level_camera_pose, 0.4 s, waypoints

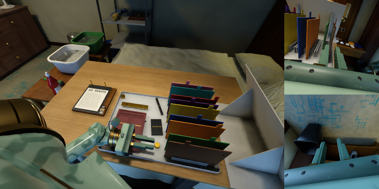R 313 905 -397, 38 91 -18, 4 18 98, 30. L 33 477 206, 98 0 -18, -18 0 -98, 15. Base. Head 39 46. Camera 1361, 0 72 70, 100 0 0
R578726151538591482504518598030 L508619302598500482482500402015 B500500500 E500500

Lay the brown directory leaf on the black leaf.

L517621300598500482482500402015 E495501
